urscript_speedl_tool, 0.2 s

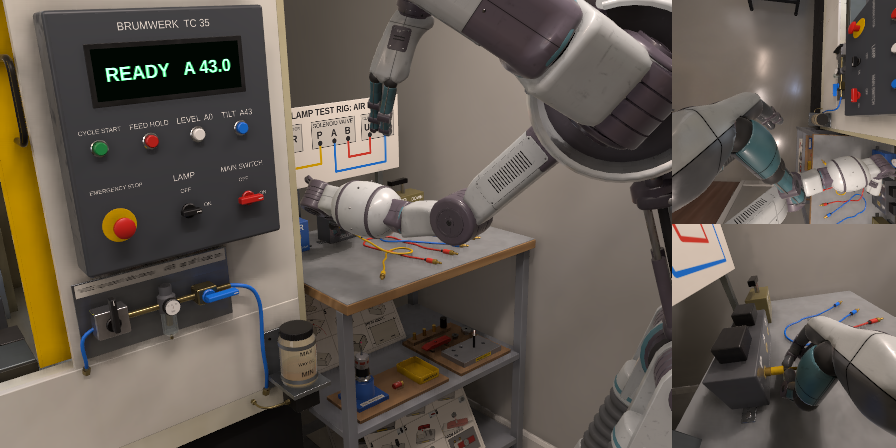R -1 607 1886, -16 80 59, 96 -2 28, 0, tips 19 49 131, 28 68 134, 9 55 79. L 98 127 1221, 6 67 74, 40 -69 60, 119, tips 21 14 152, 30 -130 154, 6 -130 154. Base. Camera 645, -2 29 96, 100 5 0

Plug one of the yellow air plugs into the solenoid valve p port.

speedl(in_tool([-0.038, 0.014, -0.028, 0.00, 0.00, 0.00]), a=5) # right
rq_move(255) # right
set_thumb([0.000, 0.000, 0.000]) # right
set_index([0.000, 0.000, 0.000]) # right
set_middle([0.000, 0.000, 0.000]) # right
speedl(in_tool([0.000, 0.000, 0.000, 0.00, 0.00, 0.00]), a=5) # left
rq_move(0) # left
set_thumb([0.000, 0.000, 0.000]) # left
set_index([0.000, 0.000, 0.000]) # left
set_middle([0.000, 0.000, 0.000]) # left
set_base([0.002, -0.001, 0.00])
